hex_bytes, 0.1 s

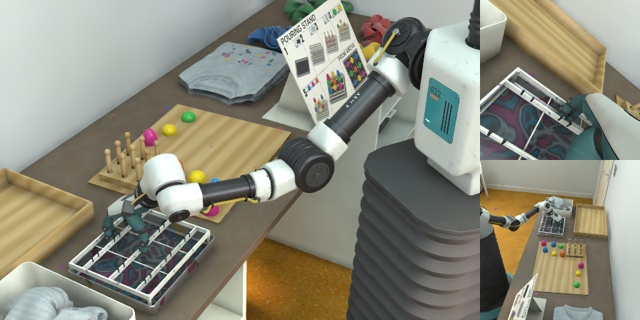R -241 979 1137, 3 100 -6, -88 5 48, 66, tips 15 5 124, 25 86 125, 6 86 125, -10 43 56, -22 41 51. Base. Camera 1025, 0 56 83, 100 0 0

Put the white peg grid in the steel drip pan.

8018058068008008007878008008007EF8098087F881380D800800800800800800800800800
